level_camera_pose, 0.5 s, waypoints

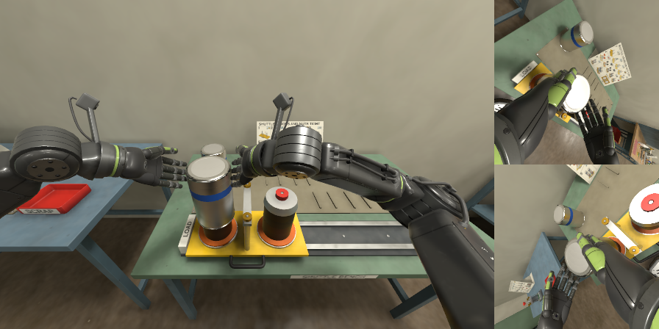R -85 214 338, -96 12 24, 25 72 65, 30, tips 56 104 74, 27 143 97, 4 154 101, -18 145 97, -40 123 85. L -134 218 337, 95 15 26, 28 -71 -64, 30, tips 55 -104 74, 27 -143 96, 3 -153 102, -17 -144 99, -40 -122 86. Base. Head 0 34. Camera 621, 0 57 82, 100 0 0
R479554335404512524525572565030t500500500i500500500m500500500r500500500l500500500 L466555334595515526528429436030t500500500i500500500m500500500r500500500l500500500 B500500500 E500500

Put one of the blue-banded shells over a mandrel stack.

R476569334402506519518573566015i500499500m497483515r504490509 L469570333597509522521427435015t499500500i500501500m500527521r499498497l500498497 E501500
